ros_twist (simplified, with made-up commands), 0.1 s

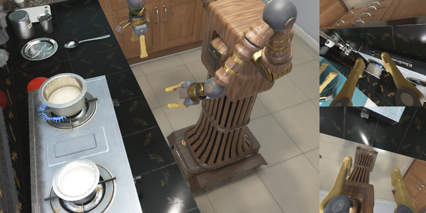R 494 -52 290, 0 0 -100, 0 -100 0, 100. L 446 177 193, 49 -59 -64, 16 78 -60, 45. Camera 768 872 1049, -24 -60 -77, -93 37 0

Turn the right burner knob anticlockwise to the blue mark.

right_twist: {linear: {x: 0.000, y: 0.000, z: 0.000}, angular: {x: 0.00, y: 0.00, z: 0.00}}
right_gripper: {position: 0.100}
left_twist: {linear: {x: 0.143, y: -0.166, z: -0.132}, angular: {x: -1.09, y: -0.17, z: 0.63}}
left_gripper: {position: 0.045}
